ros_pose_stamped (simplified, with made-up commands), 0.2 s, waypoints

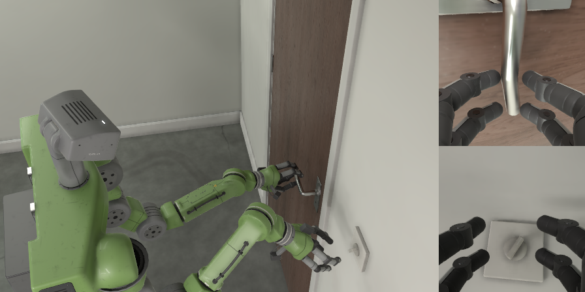R 615 -161 1211, 74 -18 -65, 15 98 -11, 48, tips 18 -32 147, 18 32 147, -18 32 147, -18 -32 147. L 723 284 1022, 94 12 -33, -34 5 -94, 20, tips 18 17 147, 18 -19 147, -18 -17 147, -18 17 147. Camera 133 -881 2442, 19 69 -70, 95 -30 -4
right_pose: {position: {x: 0.6147, y: -0.1609, z: 1.2110}, orientation: {x: 0.048, y: 0.907, z: -0.080, w: 0.411}}
right_gripper: {position: 0.0483}
right_thumb: {thumb_x: 0.0184, thumb_y: -0.0324, thumb_z: 0.1466}
right_index: {index_x: 0.0184, index_y: 0.0319, index_z: 0.1466}
right_middle: {middle_x: -0.0184, middle_y: 0.0319, middle_z: 0.1466}
right_ring: {ring_x: -0.0184, ring_y: -0.0319, ring_z: 0.1466}
left_pose: {position: {x: 0.7226, y: 0.2843, z: 1.0220}, orientation: {x: -0.585, y: 0.568, z: -0.363, w: 0.451}}
left_gripper: {position: 0.0200}
left_thumb: {thumb_x: 0.0184, thumb_y: 0.0170, thumb_z: 0.1469}
left_index: {index_x: 0.0184, index_y: -0.0190, index_z: 0.1468}
left_middle: {middle_x: -0.0184, middle_y: -0.0166, middle_z: 0.1469}
left_ring: {ring_x: -0.0184, ring_y: 0.0166, ring_z: 0.1469}

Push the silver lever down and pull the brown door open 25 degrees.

right_pose: {position: {x: 0.6145, y: -0.1610, z: 1.2106}, orientation: {x: 0.049, y: 0.908, z: -0.080, w: 0.407}}
right_gripper: {position: 0.0486}
right_thumb: {thumb_x: 0.0184, thumb_y: -0.0322, thumb_z: 0.1465}
right_index: {index_x: 0.0184, index_y: 0.0325, index_z: 0.1469}
right_middle: {middle_x: -0.0184, middle_y: 0.0325, middle_z: 0.1469}
right_ring: {ring_x: -0.0184, ring_y: -0.0325, ring_z: 0.1469}
left_pose: {position: {x: 0.7247, y: 0.2840, z: 1.0205}, orientation: {x: -0.583, y: 0.569, z: -0.361, w: 0.454}}
left_gripper: {position: 0.0129}
left_thumb: {thumb_x: 0.0184, thumb_y: 0.0079, thumb_z: 0.1469}
left_index: {index_x: 0.0184, index_y: -0.0204, index_z: 0.1470}
left_middle: {middle_x: -0.0184, middle_y: -0.0111, middle_z: 0.1468}
left_ring: {ring_x: -0.0184, ring_y: 0.0111, ring_z: 0.1467}
